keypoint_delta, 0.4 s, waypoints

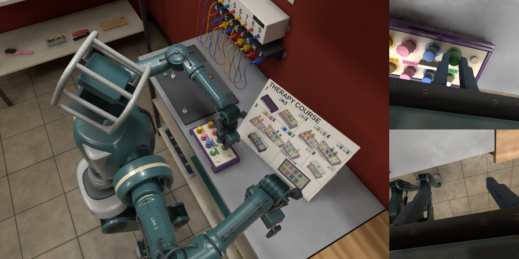R 193 890 286, 0 100 0, 45 0 -89, 110. L 130 1067 653, 0 100 0, 46 0 -89, 19. Base. Camera 1937, 0 83 56, 100 0 0

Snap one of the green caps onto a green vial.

R500499500 L499494500496500509505500492 B500500500
